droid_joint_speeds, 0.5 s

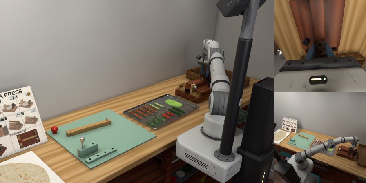R joints 50 67 32 0 81 40, 548 -576 142, 0 0 -100, 100 0 0, 35. Torso joints 560. Base. Camera -612 1223 890, 66 -64 -40, -69 -73 4

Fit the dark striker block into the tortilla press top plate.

[0.00, 0.02, 0.04, 0.01, -0.05, 0.01, 1.00, 0.000, 0.000, 0.000, 0.000]
